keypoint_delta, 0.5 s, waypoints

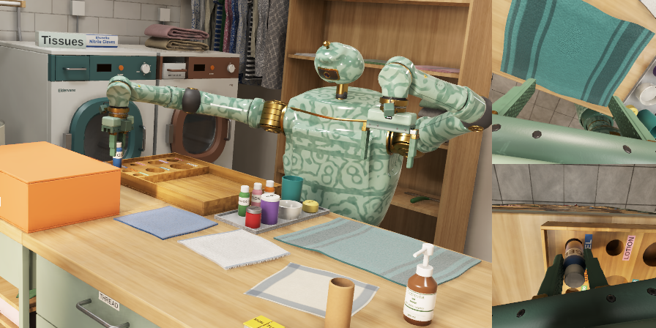R -399 461 2048, -1 100 -1, 48 1 88, 29. L 378 311 1528, 0 100 -1, -84 1 55, 110. Base. Camera 545, 2 22 97, 100 -8 0

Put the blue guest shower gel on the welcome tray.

R500521500501500503497500495 L500500500 B500500500
